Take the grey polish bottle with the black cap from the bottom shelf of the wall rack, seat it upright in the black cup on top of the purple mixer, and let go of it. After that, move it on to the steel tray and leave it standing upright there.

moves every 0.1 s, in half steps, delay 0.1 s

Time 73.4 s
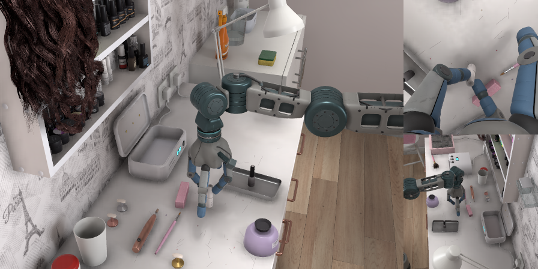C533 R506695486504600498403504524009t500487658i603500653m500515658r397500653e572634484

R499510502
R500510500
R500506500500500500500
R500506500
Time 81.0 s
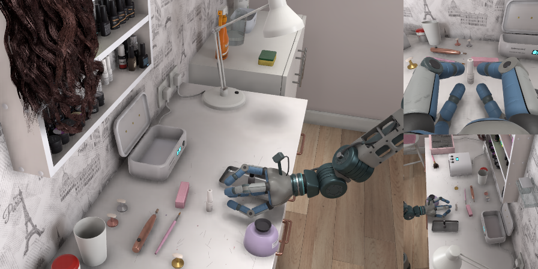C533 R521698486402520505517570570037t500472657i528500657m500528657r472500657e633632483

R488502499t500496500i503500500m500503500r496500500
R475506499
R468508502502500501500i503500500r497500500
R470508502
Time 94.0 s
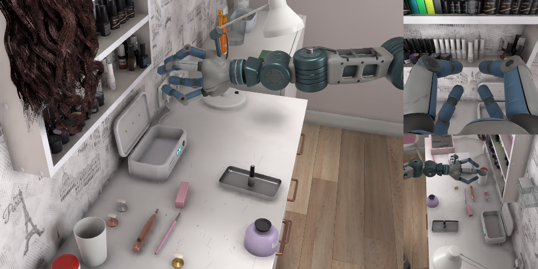C533 R480620503406519528533569564046t500468657i532500657m500532657r467500657e612604487

done
